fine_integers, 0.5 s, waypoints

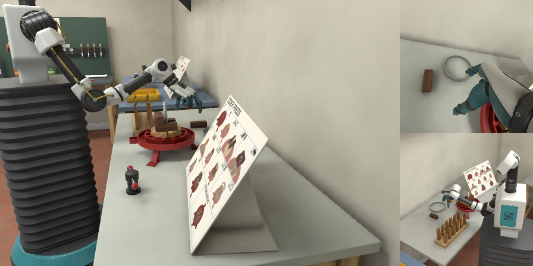R 547 -384 127, 16 13 -98, 65 -76 0, 96, tips 15 -9 124, 24 102 126, 6 103 126, -10 40 66, -21 39 60. Base. Camera -96 -1492 454, 51 80 -33, 84 -54 0
54741,-38445,12654,-28689,-10554,-3049,9600,1506,-921,12358,2373,10217,12552,642,10328,12557,-1028,4019,6568,-2135,3930,5957,0,0,0

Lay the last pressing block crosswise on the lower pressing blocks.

64810,-31352,5252,-25121,-17497,-1785,9600,1509,-933,12354,2378,10353,12539,634,10394,12551,-1036,4015,6548,-2101,3935,5970,-4,-15,-5
